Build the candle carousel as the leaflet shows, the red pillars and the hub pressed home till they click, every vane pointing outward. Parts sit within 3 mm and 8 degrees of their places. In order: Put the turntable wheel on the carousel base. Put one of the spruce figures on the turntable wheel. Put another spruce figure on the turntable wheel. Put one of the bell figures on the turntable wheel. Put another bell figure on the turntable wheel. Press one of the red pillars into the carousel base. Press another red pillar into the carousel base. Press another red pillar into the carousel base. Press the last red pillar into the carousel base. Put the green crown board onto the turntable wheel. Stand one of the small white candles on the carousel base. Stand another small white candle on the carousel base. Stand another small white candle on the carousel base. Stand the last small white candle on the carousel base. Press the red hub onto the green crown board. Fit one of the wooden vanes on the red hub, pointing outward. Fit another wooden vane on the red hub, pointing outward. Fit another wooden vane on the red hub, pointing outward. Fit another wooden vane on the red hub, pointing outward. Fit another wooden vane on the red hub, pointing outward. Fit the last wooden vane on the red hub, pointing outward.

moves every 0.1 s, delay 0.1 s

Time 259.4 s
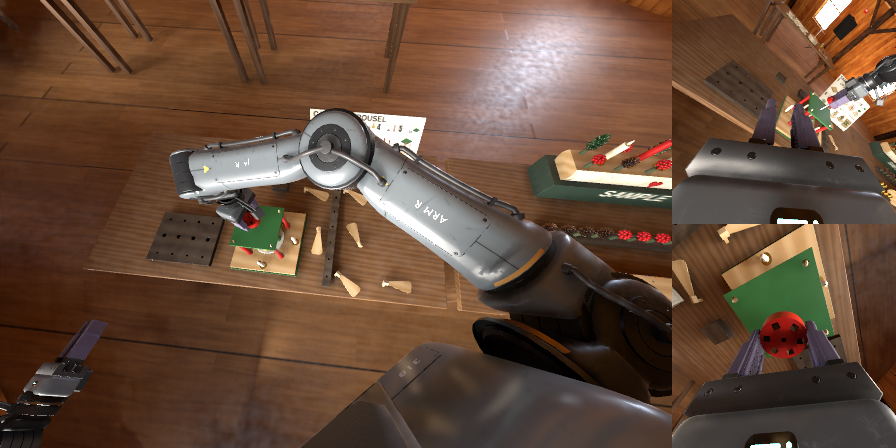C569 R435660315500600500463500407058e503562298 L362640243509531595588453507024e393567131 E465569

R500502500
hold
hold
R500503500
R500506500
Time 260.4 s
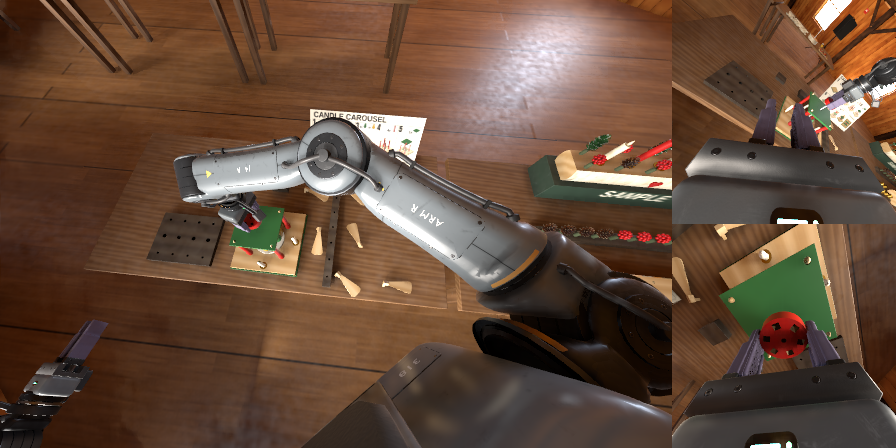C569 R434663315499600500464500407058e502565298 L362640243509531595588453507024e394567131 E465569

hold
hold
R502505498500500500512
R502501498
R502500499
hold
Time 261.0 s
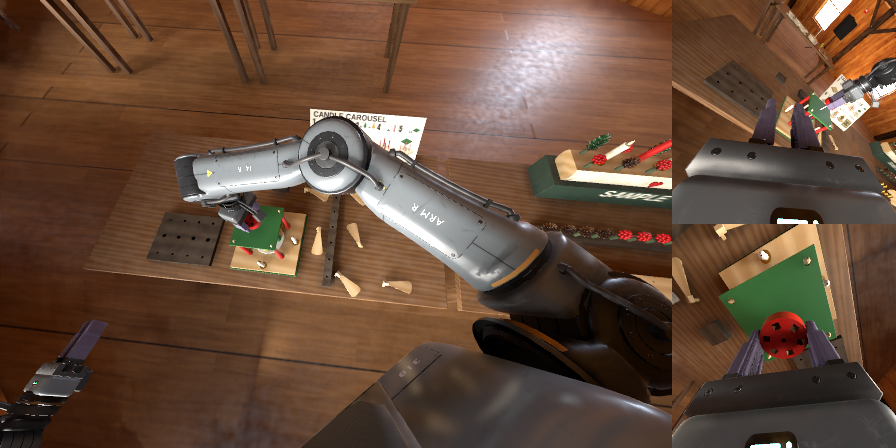C569 R435663315499600500464500407070e503564298 L362640243509531595588453507024e393567131 E465569

hold
hold
hold
hold
R500490500
R501480499500501500500
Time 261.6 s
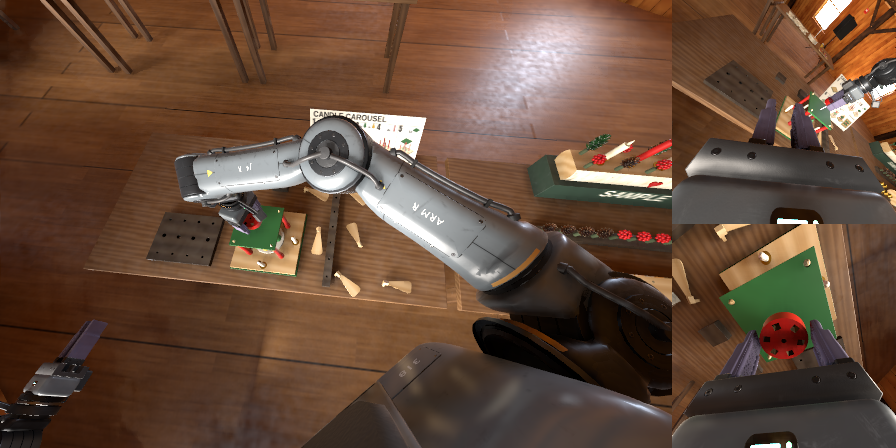C569 R435661315499600500464500407070e503563299 L362640243509531595588453507024e393567131 E465569

R505479498499503500500
R511485494497505500500
R520499490495509500500
R527511486494512500500
R532519482493515500500e532510529
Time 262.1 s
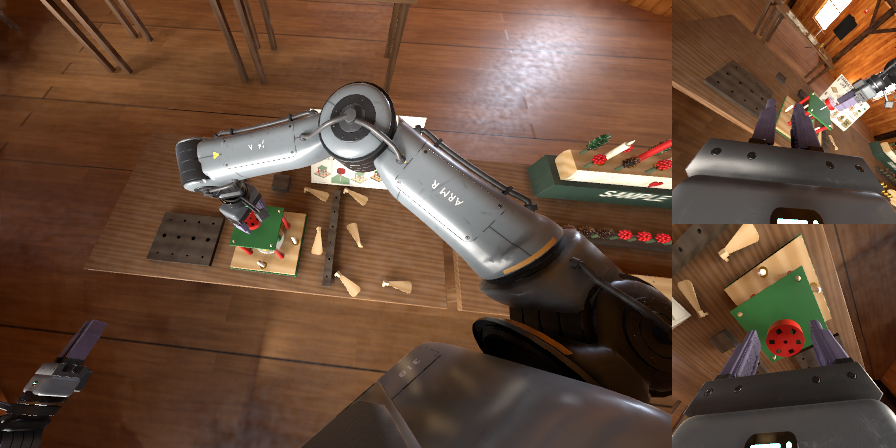C569 R443657311499600494451494413070e513560308 L362640243509531595588453507024e393567131 E465569

R535523480492516501500e537514528
R537524482492516502500e542518528
R536524485492516502500
R536527491492516502500
R535527498492516503500
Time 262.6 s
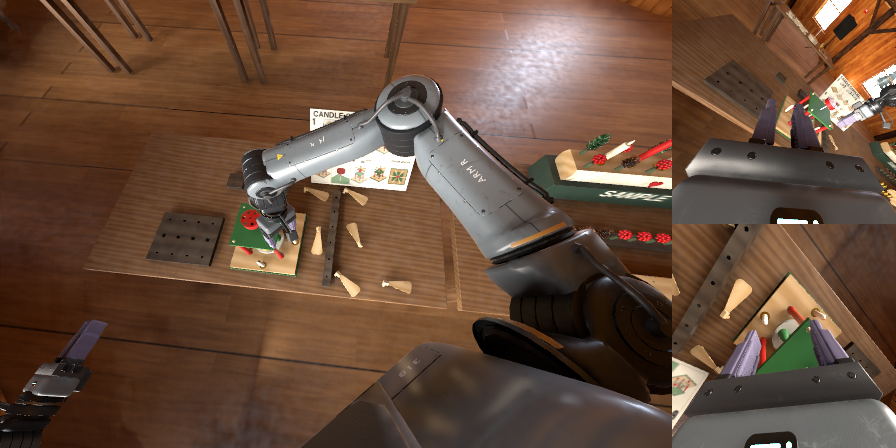C569 R462670302491598481428481434070e535570322 L362640243509531595588453507024e393567131 E465569

R534528507493516504500
R531527516493516505500
R527526523493516505500e543518506
R523525529494517505500e537515503
R520524533494517505500e535516500
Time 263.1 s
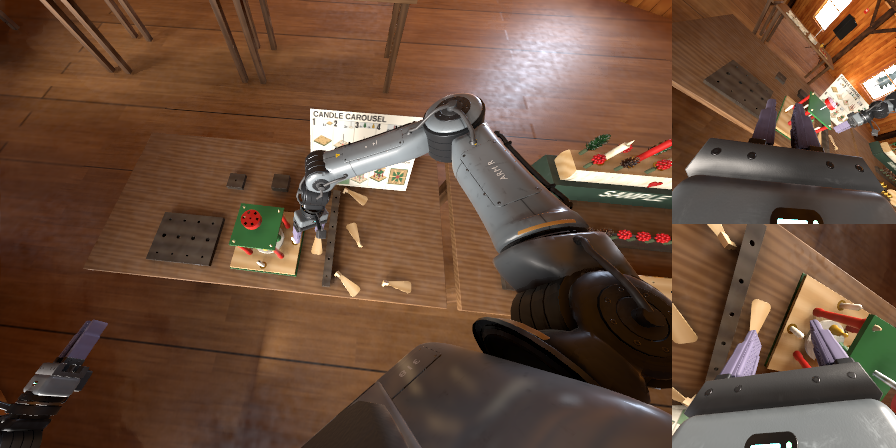C569 R478685312476593474413467463070e560582327 L362640243509531595588453507024e393567131 E465569

R519524534494516506500e532517498
R517523534495516506500e528516496
R516524532496515506500e523516495
R511524524497513505500
R506522513498510504500
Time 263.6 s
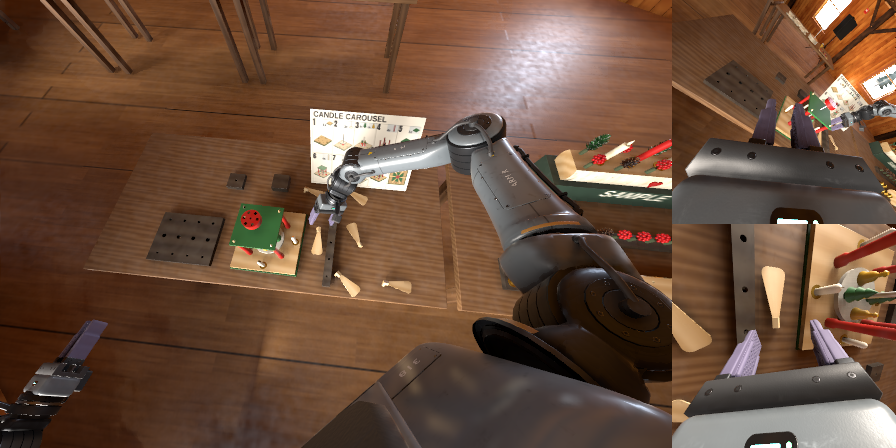C569 R488699329458587475411455494070e572591325 L362640243509531595588453507024e393567131 E465569

R502516505499506503500
R501510502
R500504501
hold
hold
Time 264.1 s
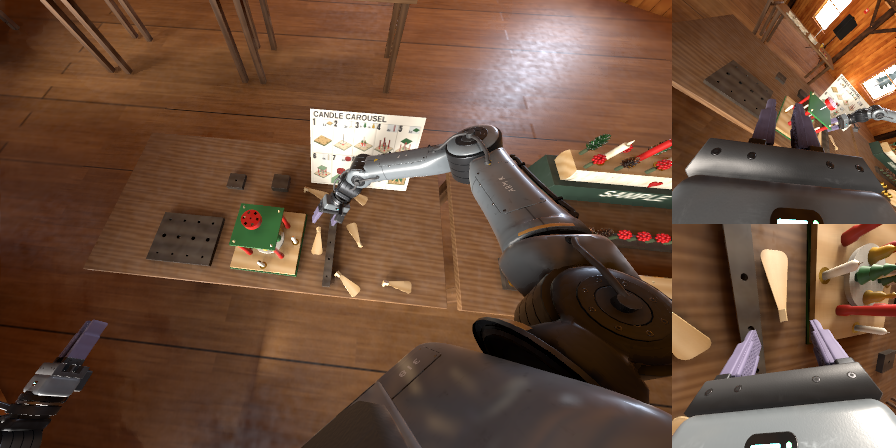C569 R488703330455586477412453497070e573595323 L362640243509531595588453507024e393567131 E465569

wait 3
R499500500e503508497
Re506515494
Re506516493
Re505514493
Re505515492
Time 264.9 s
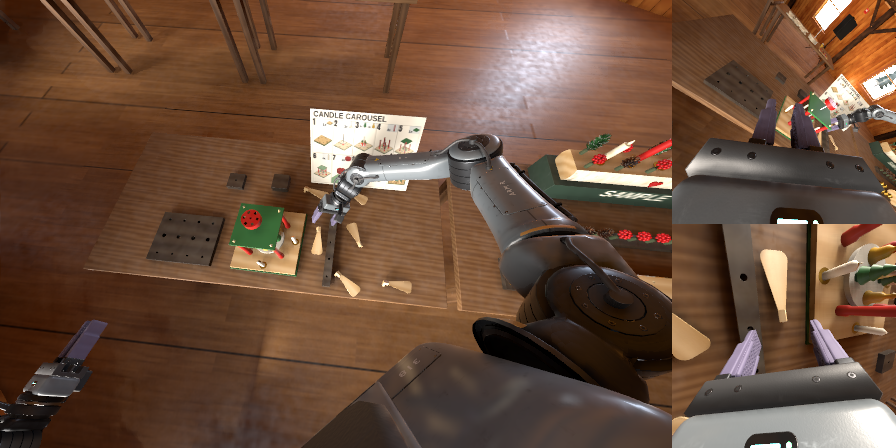C569 R488703330455586477412453497070e576601321 L362640243509531595588453507024e393567131 E465569

Re504515492
Re503512494
R500500500
hold
hold
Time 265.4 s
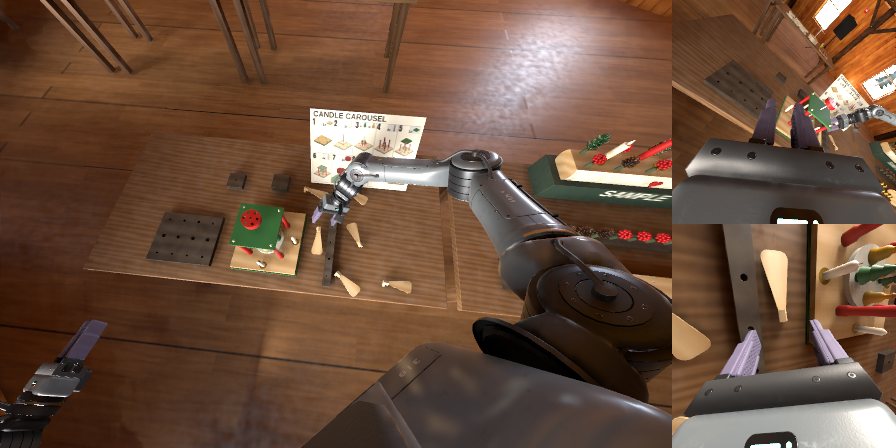C569 R488703330455586477412453497070e578605318 L362640243509531595588453507024e393567131 E465569

hold
R499499498503501500460
R497498497506503500460
R495496495510506501460
R495494493513507501460
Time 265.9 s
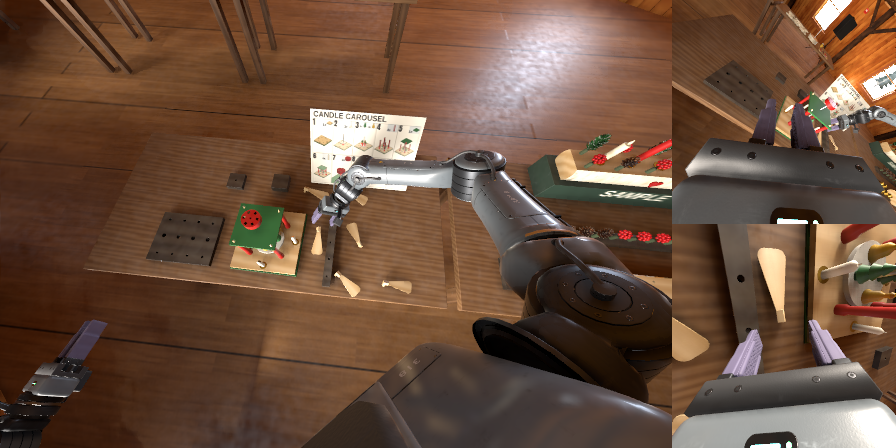C569 R487702329454588487412453497052e582606317 L362640243509531595588453507024e393567131 E465569

R494493492514508500467
R494493493515508500500
R493492493515508500500
R495492492515508499500
R495492492516508498500
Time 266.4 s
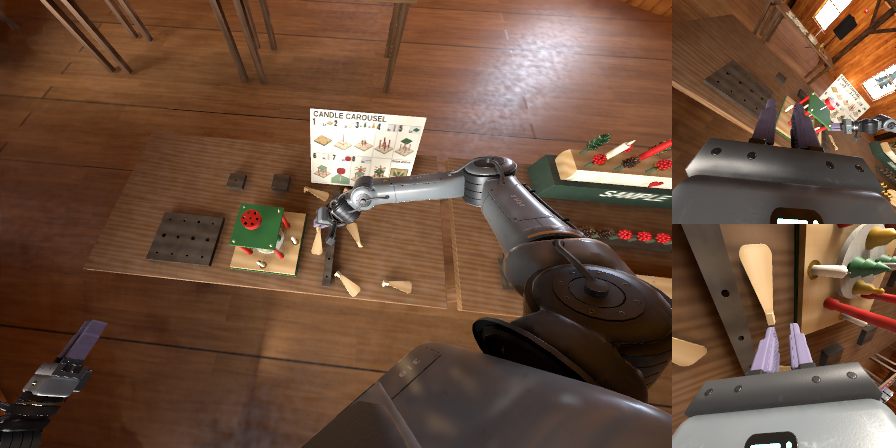C569 R484697325455587518411455497019e586608315 L362640243509531595588453507024e393567131 E465569

R495493492515508498500
R494493491515508498500
R495493492515508497500
R496497493514508497500
R496502494512507497500
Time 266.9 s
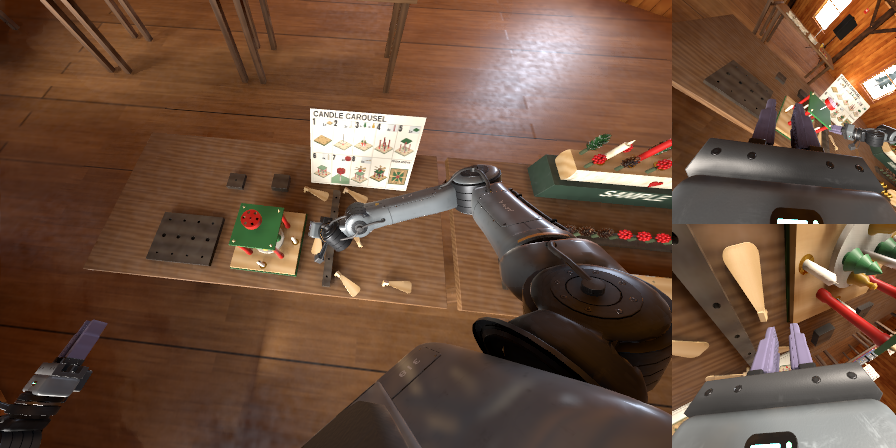C569 R481694320465580548408460499019e580613313 L362640243509531595588453507024e393567131 E465569

R498505496510505497500
R499506499508504498500
R500506500
R501506500502501499500
hold
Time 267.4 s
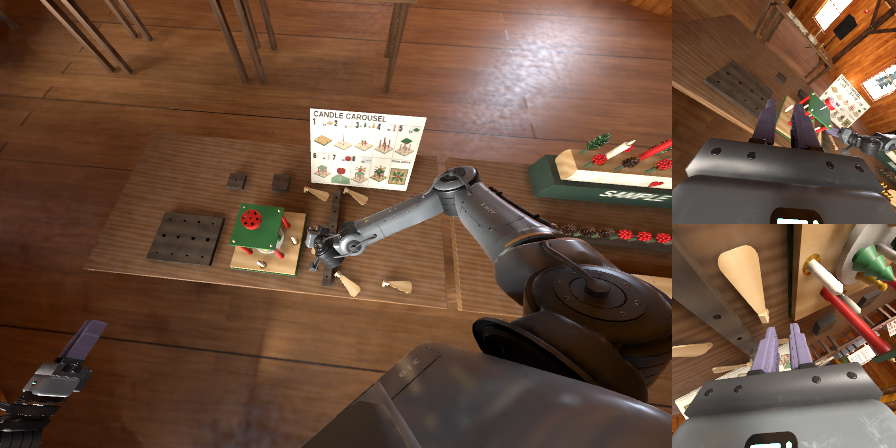C569 R481697319471575560407463501019e572614313 L362640243509531595588453507024e393567131 E465569

R499501500500500500500
hold
hold
hold
R503501500497498501500
R505501500494497502500e514494503
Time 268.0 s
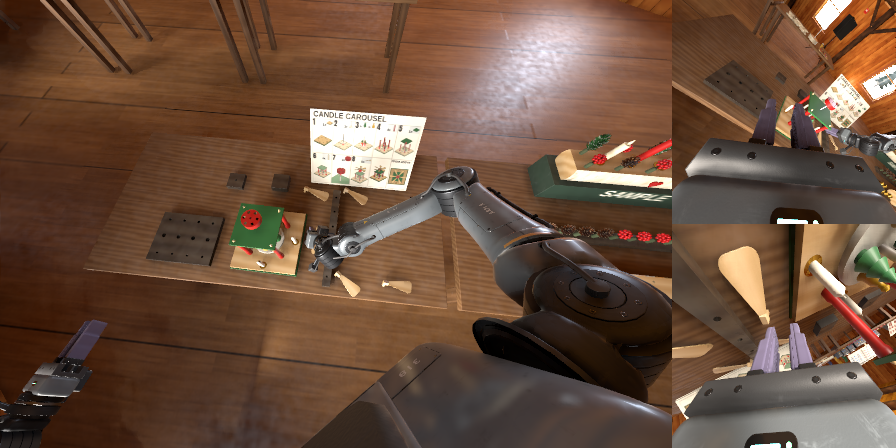C569 R480698319471575559407463501019e573614313 L362640243509531595588453507024e393567131 E465569

R508500500491495503500e521492503
R509499500488493505500
R512500500487492504500
R513500499486492504500
R512500499485492504500
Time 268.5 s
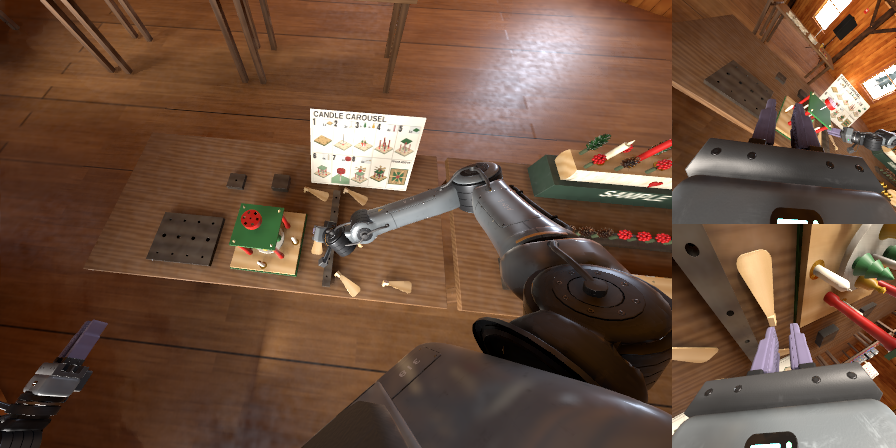C569 R486698319459583539410457498019e587609314 L362640243509531595588453507024e393567131 E465569

R512499499485492503500
R513498500485492503500
R513499500485491502500
R514501499485491501500
R513502499485492501500
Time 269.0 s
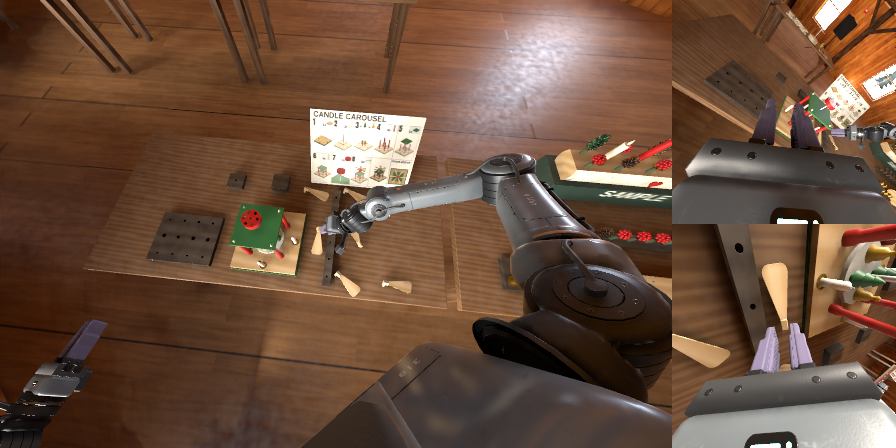C569 R493698319451587508413451497019e595603315 L362640243509531595588453507024e393567131 E465569

R511504499485492501500
R509507498486493501500
R506508498488494500500
R503508498491495500500
R501507499495497500500
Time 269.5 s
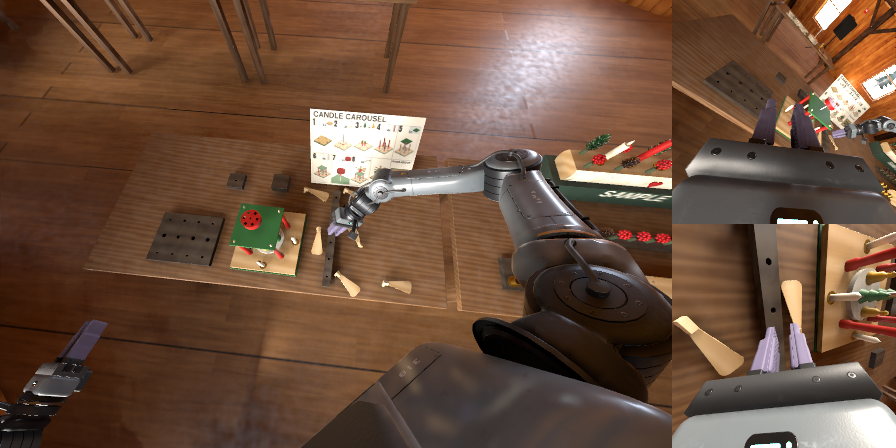C569 R498701318451584478414449498019e593602316 L362640243509531595588453507024e393567131 E465569

R501506499
R501504500
hold
hold
hold
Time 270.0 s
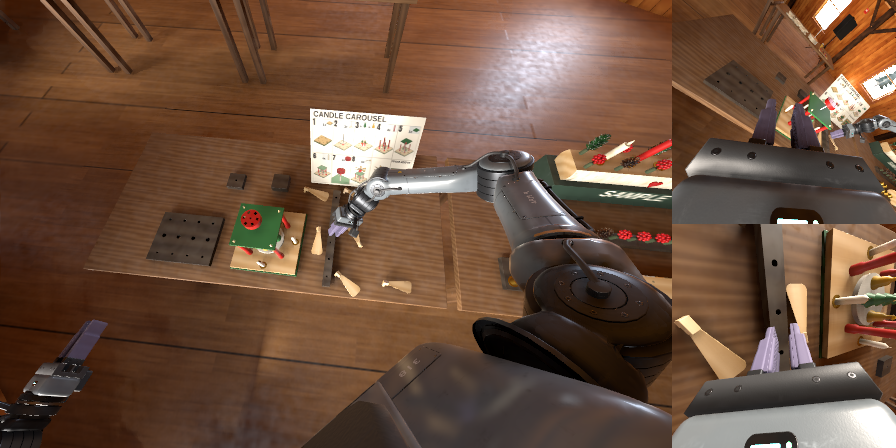C569 R498703318451584476414449498019e592603316 L362640243509531595588453507024e393567131 E465569

hold
R492503502e490500503
R482506506500500499500
R472508509
R470511510501501498500
R477514508
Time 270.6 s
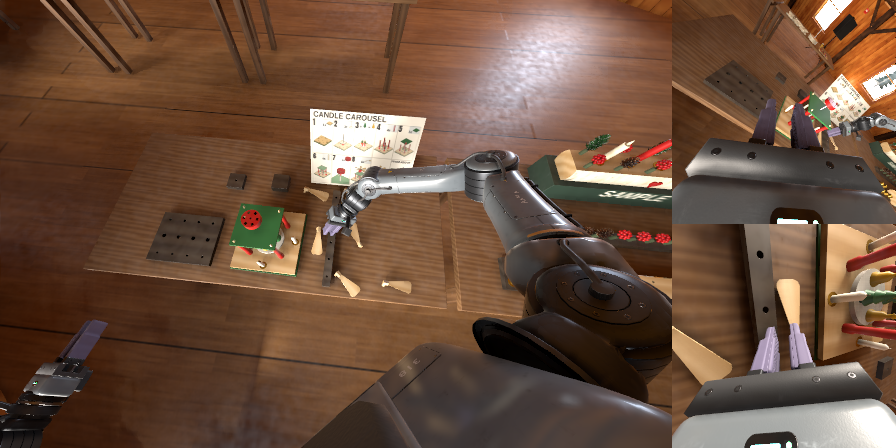C569 R488707321452585476413451499019e580606317 L362640243509531595588453507024e393567131 E465569

R485514505
R494512502
R498508501
hold
hold
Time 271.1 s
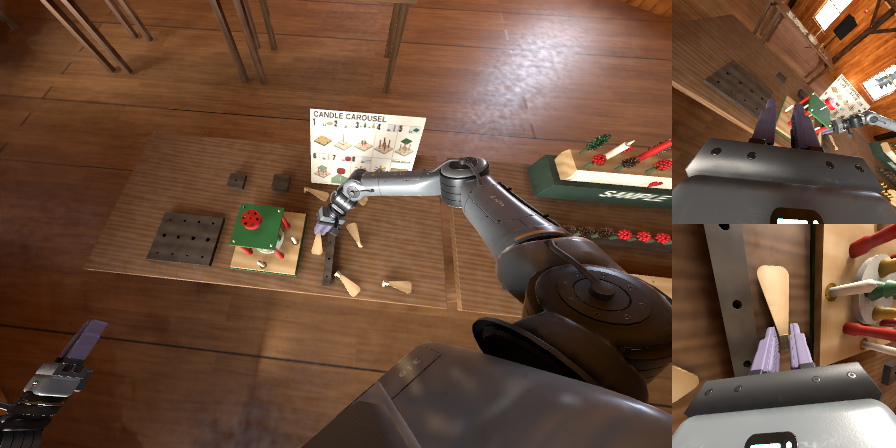C569 R484712323453585477413451499019e574609316 L362640243509531595588453507024e393567131 E465569

hold
hold
hold
R500500500500500500481
hold
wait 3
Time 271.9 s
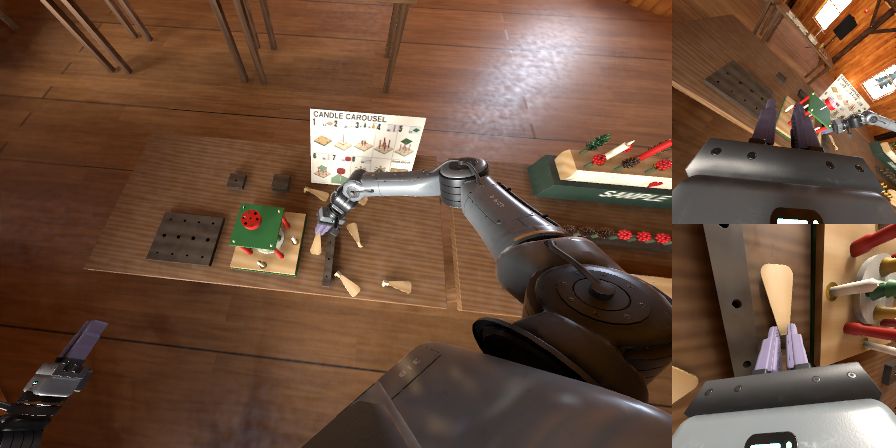C569 R484712323453585477413451499012e574609316 L362640243509531595588453507024e393567131 E465569

hold
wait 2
R500491500500499499500
R500482499500497499500
R500479499500492499500
R501481497499486498500
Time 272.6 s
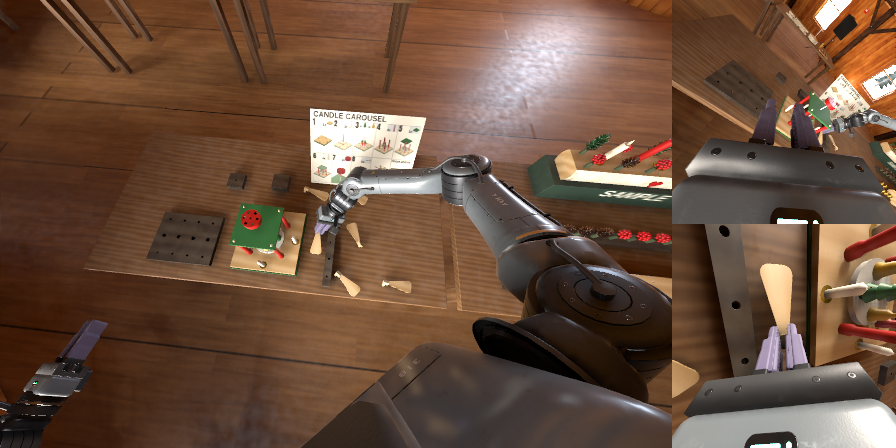C569 R484706322455586475412452493011e575606318 L362640243509531595588453507024e393567131 E465569

R499482496499483497500
R498482495499482497500e477482510
R498482493499481497500
R498482493500481497500
R497483492500481497500
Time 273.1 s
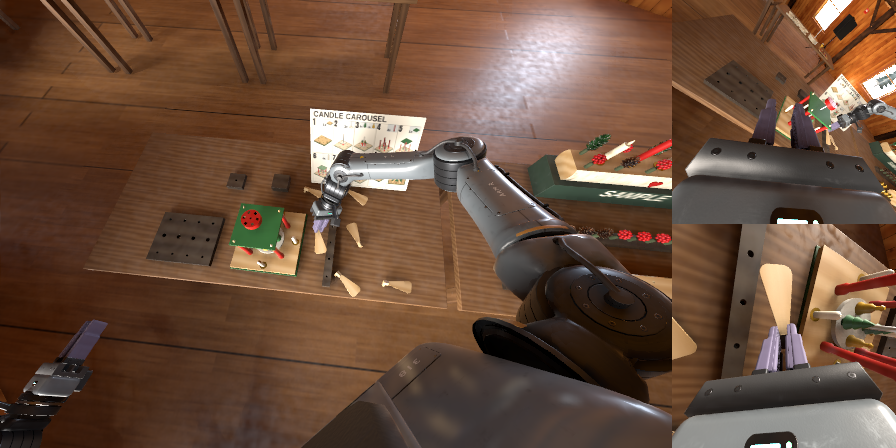C569 R483697319469587462417456467011e563597322 L362640243509531595588453507024e393567131 E465569

R495484491500481497500
R494485491501482497500
R495486490501482496500
R494487489501481497500
R493487488501481497500
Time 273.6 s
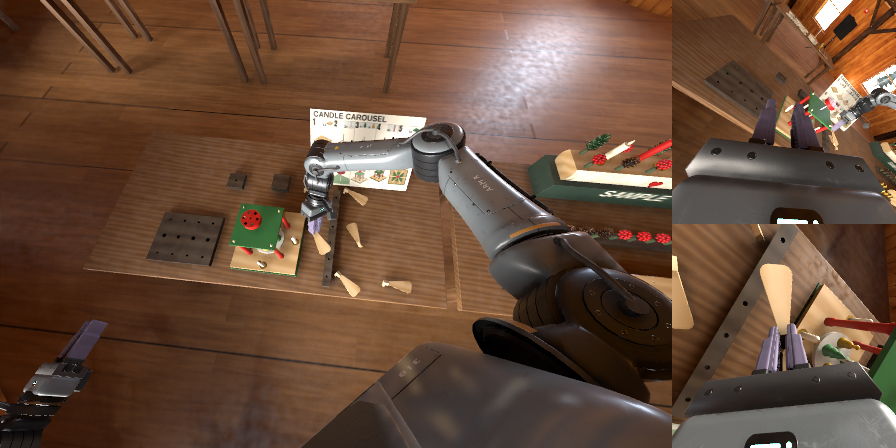C569 R481688314489589455431461439011e548590323 L362640243509531595588453507024e393567131 E465569

R493488488501482497500
R492488489501482497500e467484492
R492488489501482497500e465479491
R492488490502482498500e466479491
R492488490502481498500e469479487
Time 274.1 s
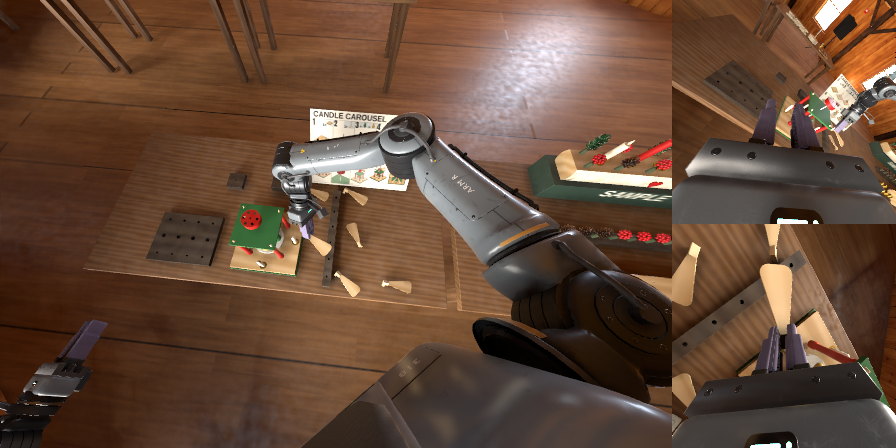C569 R476681308509590457455465418011e530581318 L362640243509531595588453507024e393567131 E465569

R493489490502481498500e469481486
R492488490502482498500e470484485
R491487491503482498500
R490487493503482498500
R490488493502482498500
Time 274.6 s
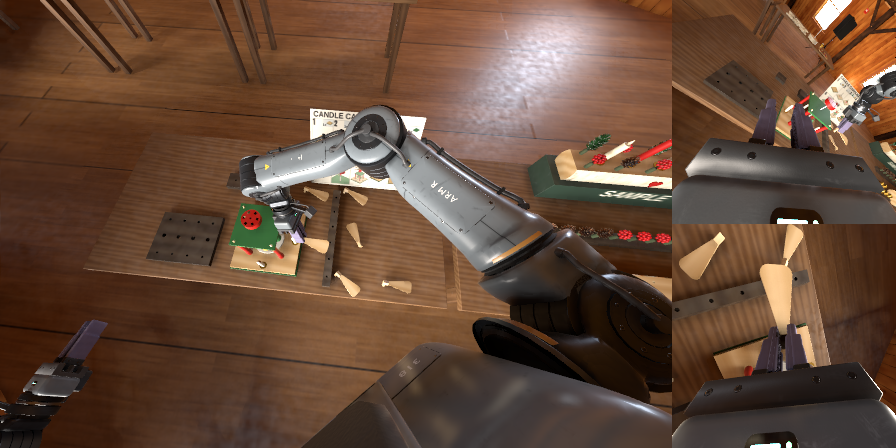C569 R471674303528591469488471405011e514572310 L362640243509531595588453507024e393567131 E465569

R490487494502481499500
R490487496503481499500
R488486497503482499500
R488486497503482500500
R488486499503482500500
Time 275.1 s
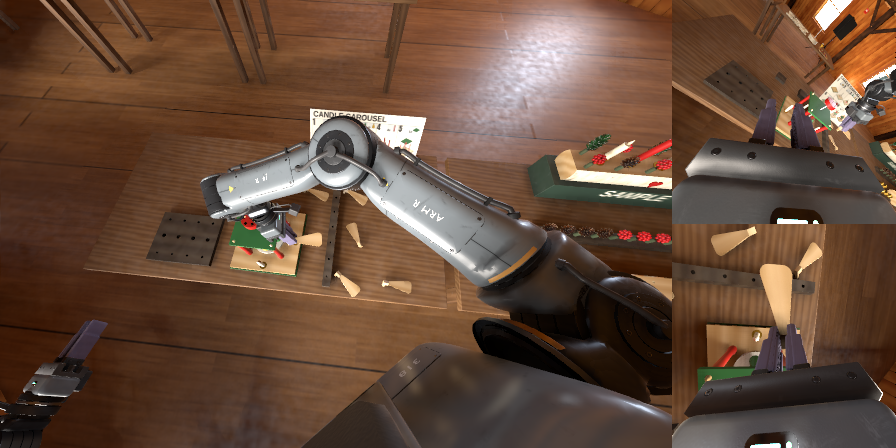C569 R465666300537592485522475406011e503565299 L362640243509531595588453507024e393567131 E465569

R488487501503482499500
R486487502503482500500
R487487503503483500500
R493492502502489500500
hold
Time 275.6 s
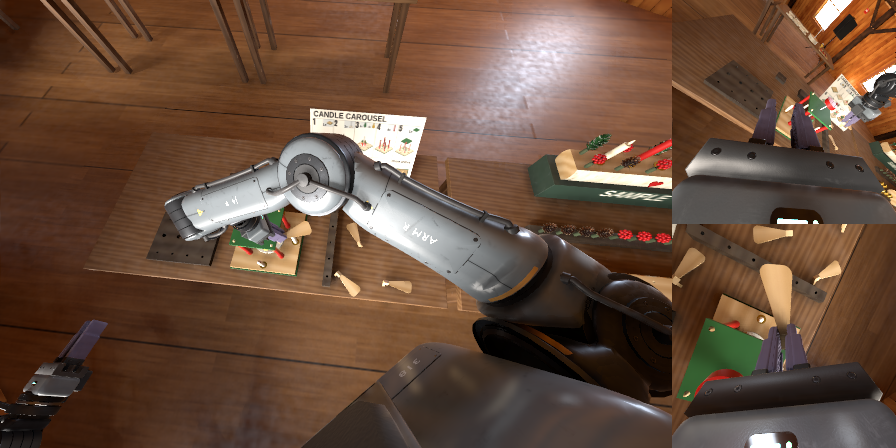C569 R459660301540592501549479415011e496560289 L362640243509531595588453507024e393567131 E465569

hold
hold
R494494502501492500500
R488488505502484501500
R485486507503482501500
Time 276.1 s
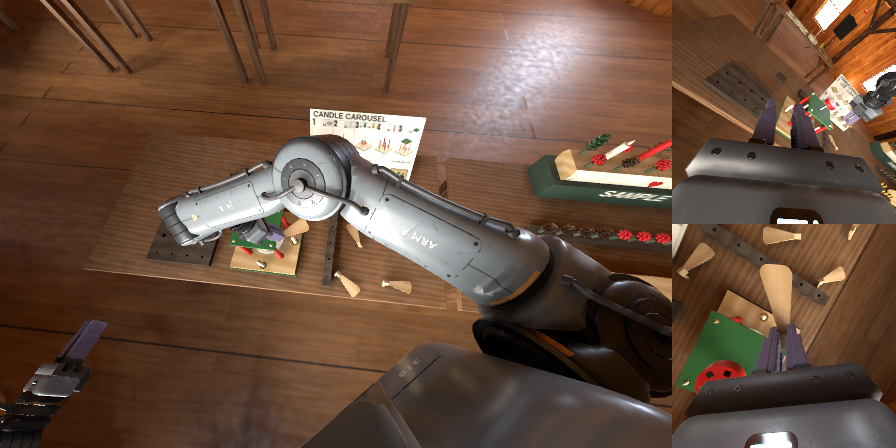C569 R457658302539592506557481420011e494558286 L362640243509531595588453507024e393567131 E465569

R486487508503482501500e496495492
R486487509503482501500e499496497
R486487510502482501500e500496499
R486487510502481502500
R486488510503482502500
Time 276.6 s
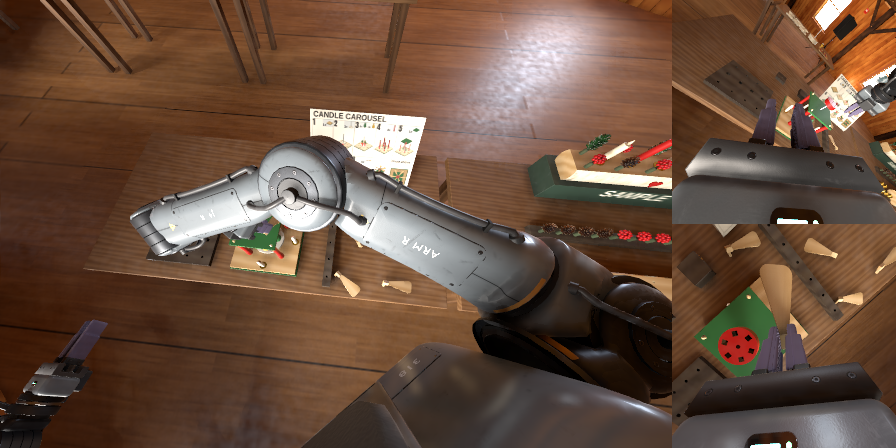C569 R449651307532592523582486444011e494554284 L362640243509531595588453507024e393567131 E465569

R486489511503482502500
R486489511502482502500
R486488511501482502500
R485488511501482502500
R485488511502481503500e508490510
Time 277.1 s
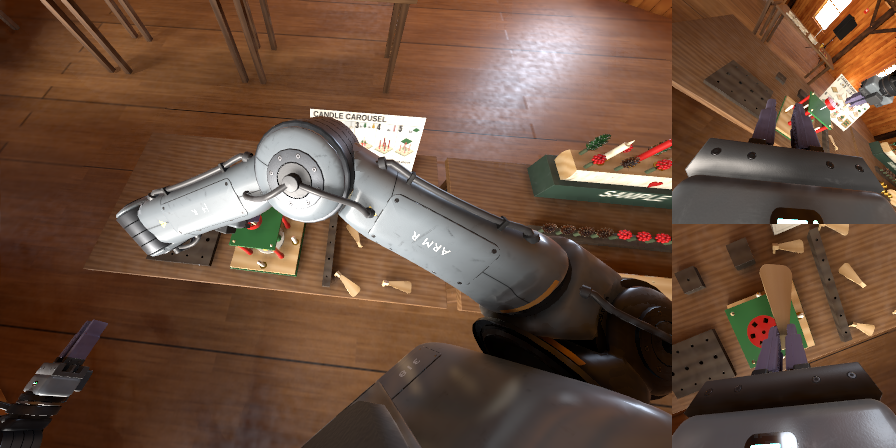C569 R441644313518592535596490475011e495547284 L362640243509531595588453507024e393567131 E465569

R485489510502481503500e510494514
R485490511501482503500e508496513
R484493511501482503500e508498513
R484498510501483503500e509502514
R486504509500483503500e508508516
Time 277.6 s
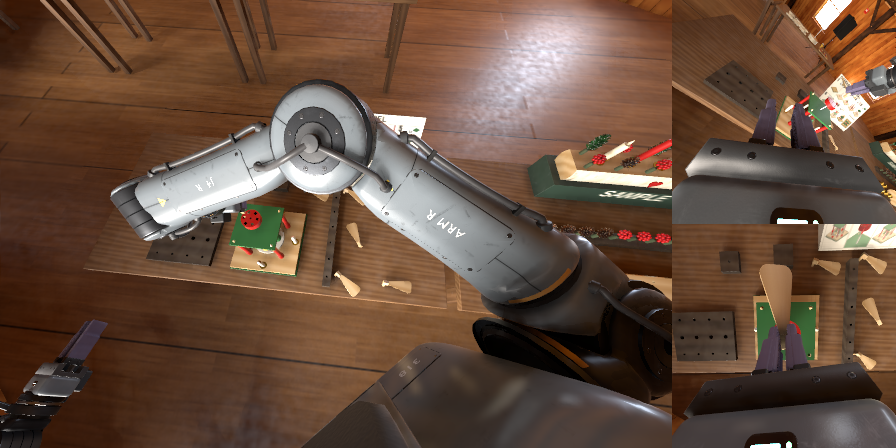C569 R433639319500591541599496510011e500545292 L362640243509531595588453507024e393567131 E465569

R488511507500483503500e510509517
R491515505500483503500e509507515
R495515502500485502500e509505513
R497512501500489502500e509507513
R498510500500494502500e506510510
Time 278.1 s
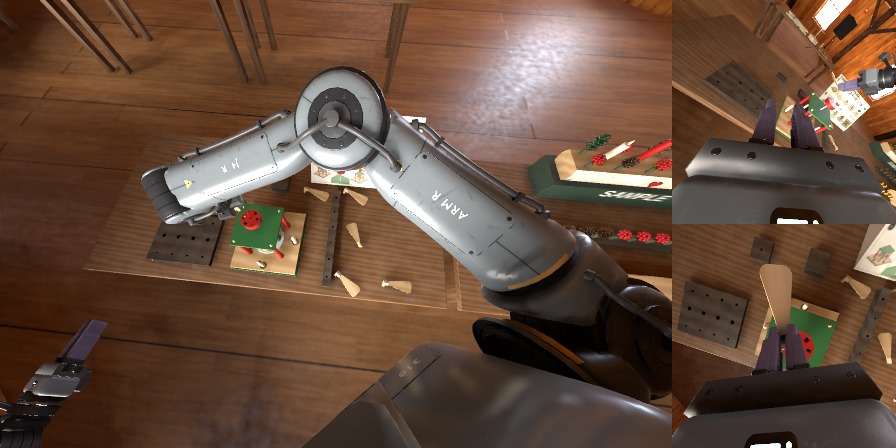C569 R428646322484591539592500539011e505550299 L362640243509531595588453507024e393567131 E465569

R500507500500498501500e503509506
R500504499500499500500
hold
hold
hold
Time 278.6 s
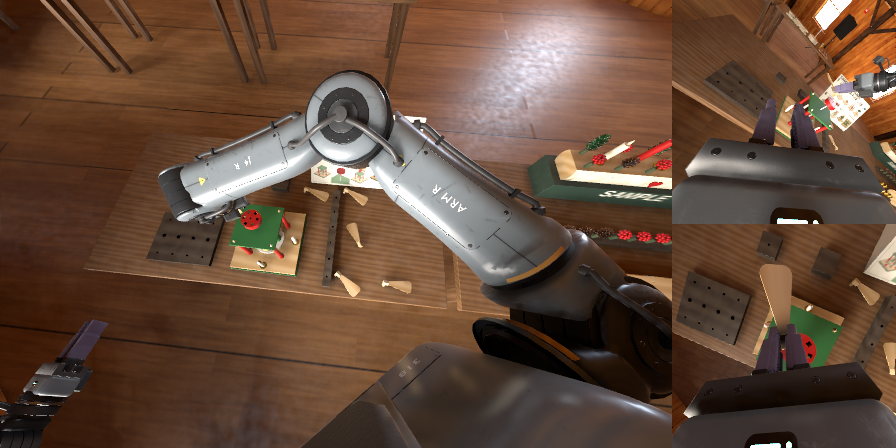C569 R427648322481591538590501543011e506552301 L362640243509531595588453507024e393567131 E465569

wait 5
R507504503500501500500
R512507505499503500500
R511507505499503499500
R506505502
R503504501500501500500
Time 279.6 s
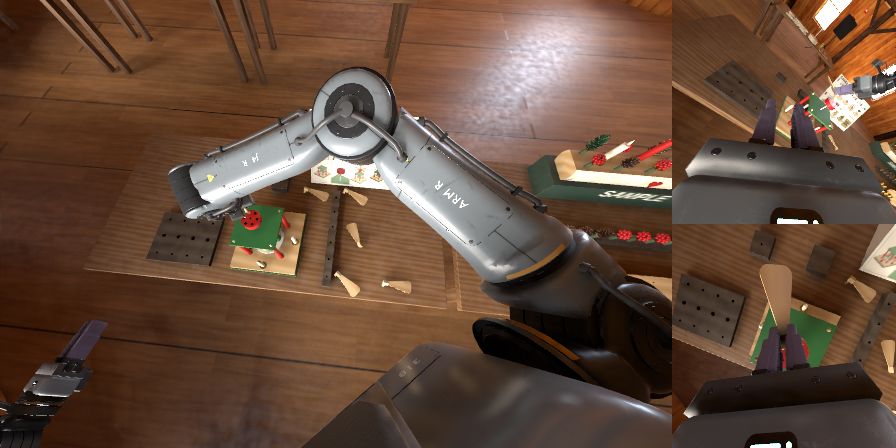C569 R431650323483591538592500540011e508553303 L362640243509531595588453507024e393567131 E465569

R501503501
R500502500
hold
R500500500
hold
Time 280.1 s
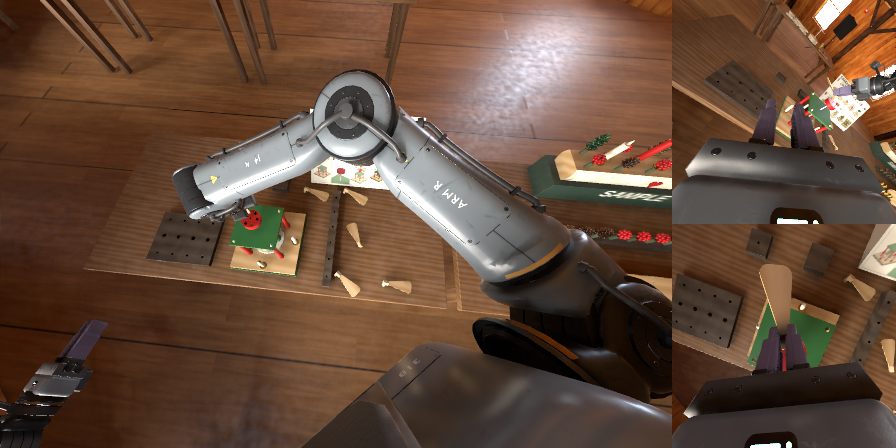C569 R432652324483591538592501539011e508554303 L362640243509531595588453507024e393567131 E465569

hold
R500500500
R500501500501500500500
R500502500
R500503500
R500503500
R500504500
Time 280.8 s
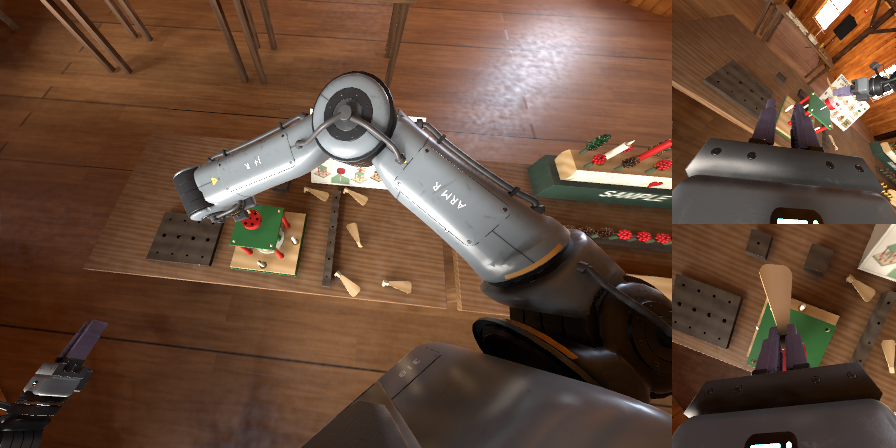C569 R432652324483591539592500539011e508554303 L362640243509531595588453507024e393567131 E465569

hold
hold
R501501498
R501498498
hold
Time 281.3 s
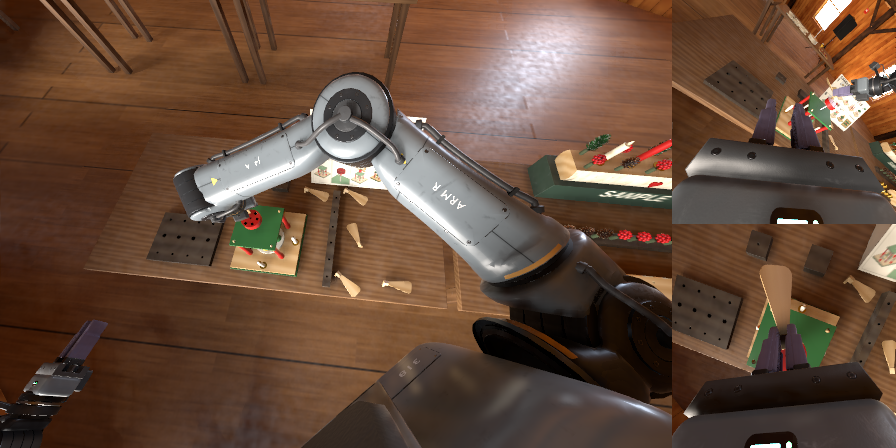C569 R432652323483591539592500539011e508554303 L362640243509531595588453507024e393567131 E465569

R500499500
R500501500
R500502499
R500503500
R500503500
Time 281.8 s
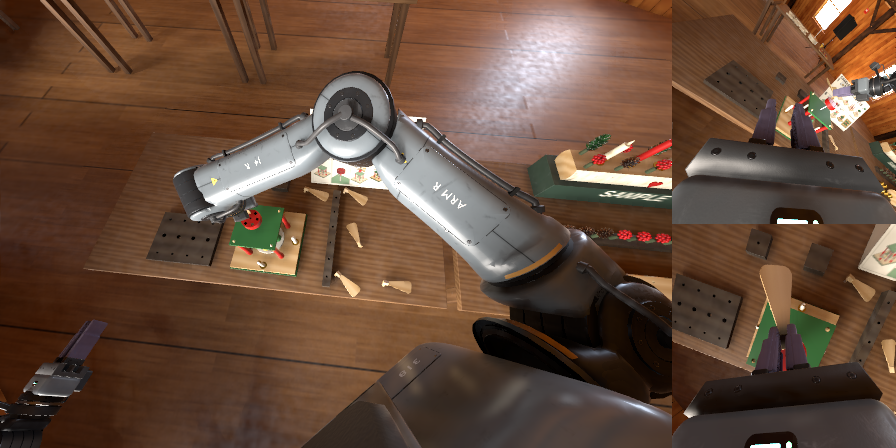C569 R432652323483591539592500539011e508554303 L362640243509531595588453507024e393567131 E465569

R501504499
R501504499
hold
hold
R501501499
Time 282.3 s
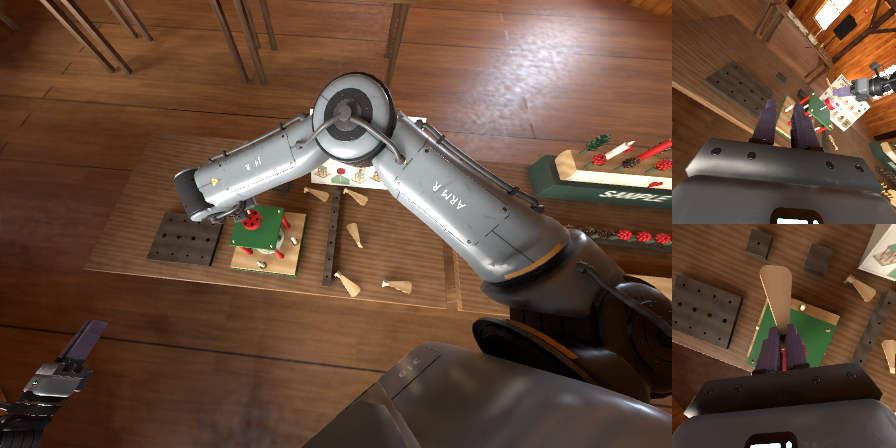C569 R432652323483591539592500539011e508554303 L362640243509531595588453507024e393567131 E465569

R501498499
R501498500
hold
R500501501
R500502501
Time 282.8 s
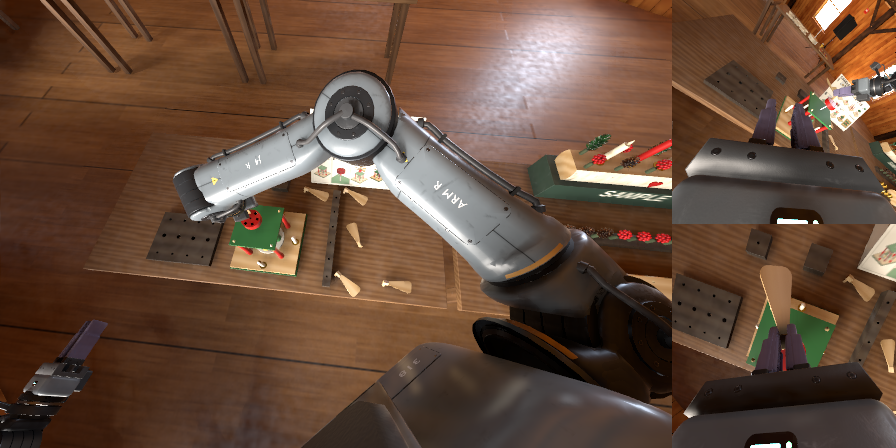C569 R432652323483591539592500539011e508554303 L362640243509531595588453507024e393567131 E465569

R500503500
R500503500
hold
R501504499
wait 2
R501500499
R501496499
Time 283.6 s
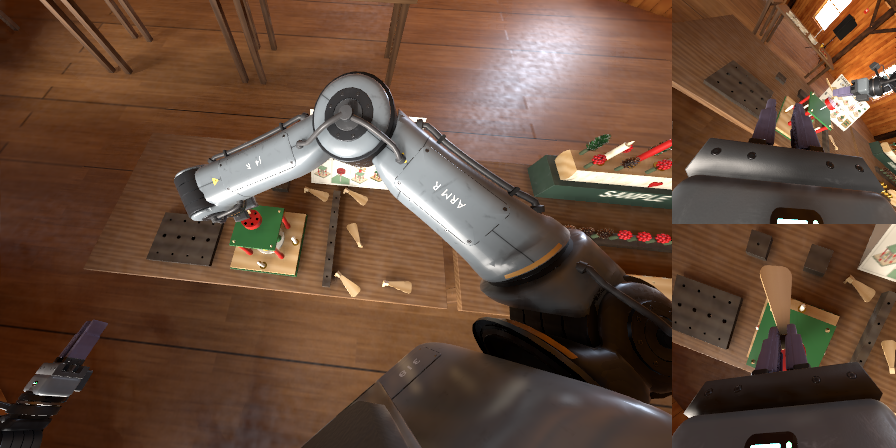C569 R432652323483591539592500539011e508554303 L362640243509531595588453507024e393567131 E465569

hold
hold
hold
hold
hold
L503497507498499497540
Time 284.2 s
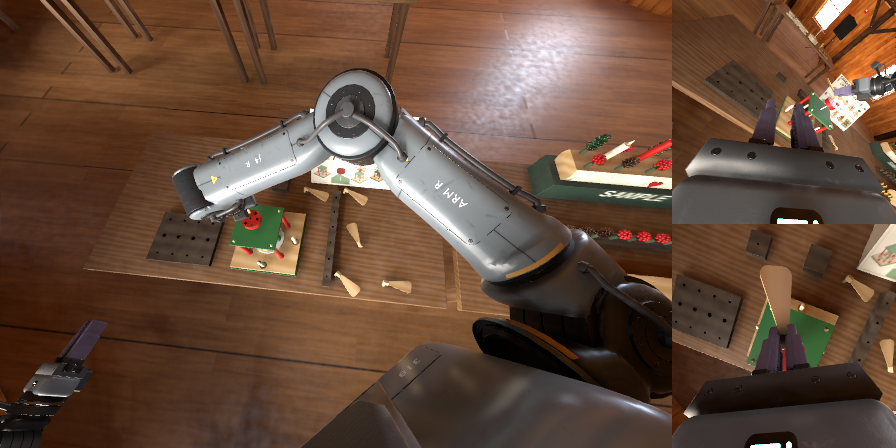C569 R432651323483591539592500539011e508553304 L362640243509531595588453507024e393567131 E465569

L507493515496499493540
L510489524495498490540
L513487530493497487540
L516485533492497485540
L516484534491497484540
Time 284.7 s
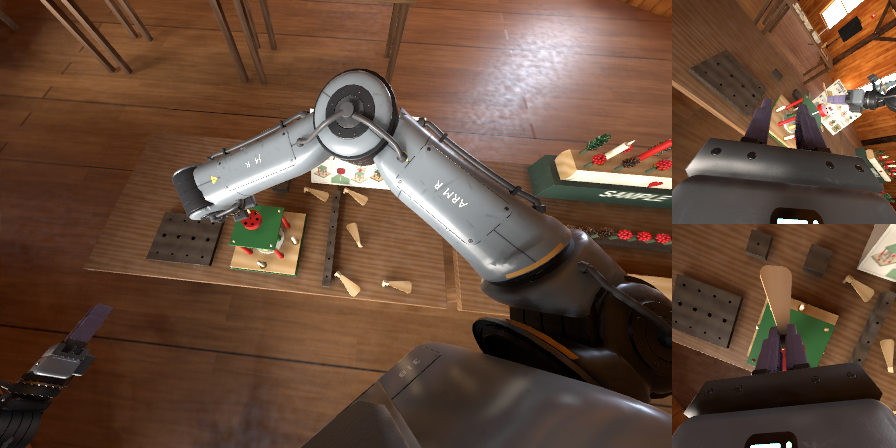C569 R432651323483591539592500539011e508553304 L367635255512538592578439516049e393571132 E465569

L516484534491496484537
L516484534492496484500
L517485534493497483500
L516484535493497483500
L516485535492497484500
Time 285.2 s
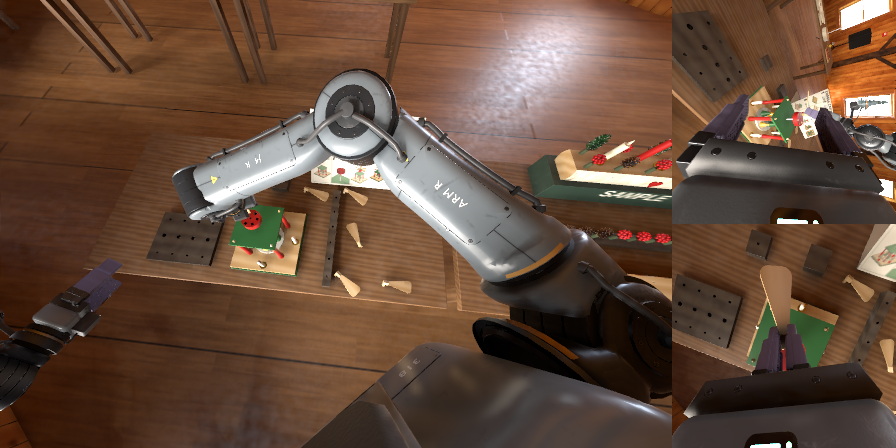C569 R432651323483591539592500539011e508553304 L377625276520547586551420532093e391589145 E465569

L517488536493497484500
L517494536493497483500
L517501535493497484500
L514505530495497487500
L510507523497498490500
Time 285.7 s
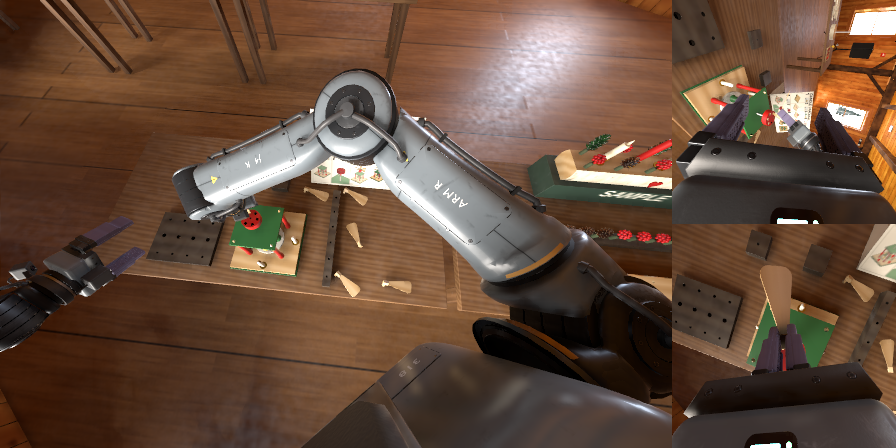C569 R432651323483591539592500539011e508553304 L386623293529550581525414544093e389599168 E465569

L506506514498499494500
L503504508
L501502503
hold
L500501500
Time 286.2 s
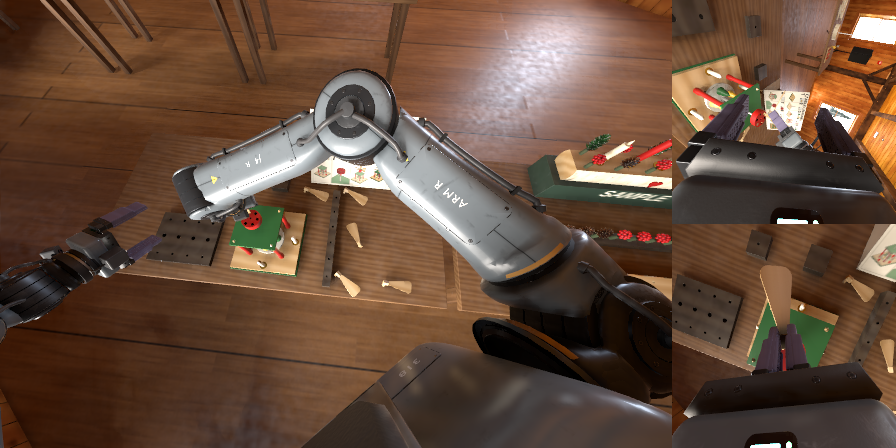C569 R432651323483591539592500539011e508553304 L388625299532550581518413547093e390600173 E465569

hold
hold
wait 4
R500499500503499500500
R499499500505499501500
R499500499504500501500
